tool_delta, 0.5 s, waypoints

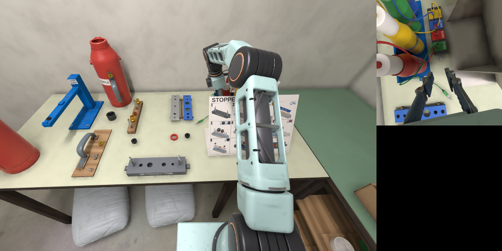R 180 542 685, 28 96 3, 14 -1 -99, 37. Base. Head 0 47. Camera 693, 0 73 68, 100 0 0

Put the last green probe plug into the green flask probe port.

R419490545499425488500 B500500500
